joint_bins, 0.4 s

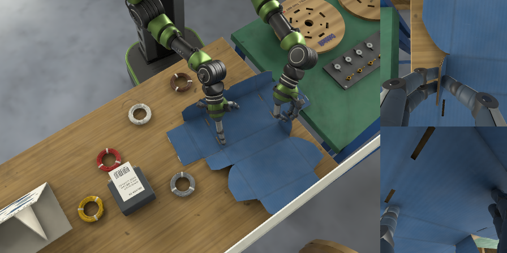R joints -14 22 75 -25 -58 -106, 695 -70 19, 28 33 -90, -71 70 3, 126, tips 0 -75 146, 12 75 146, -12 74 147. L joints -4 39 53 41 -69 77, 789 106 69, 45 0 -89, 0 -100 0, 0, tips 0 3 143, 12 -12 144, -12 -11 145. Torso joints 615. Base. Camera 1121 -449 1217, -36 19 -91, 45 89 0

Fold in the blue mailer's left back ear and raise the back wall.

128 128 128 128 128 128 232 128 128 128 128 127 128 128 128 128 122 100 174 117 125 155 0 128 128 128 128 126 130 128 128 128 128 128 128 128
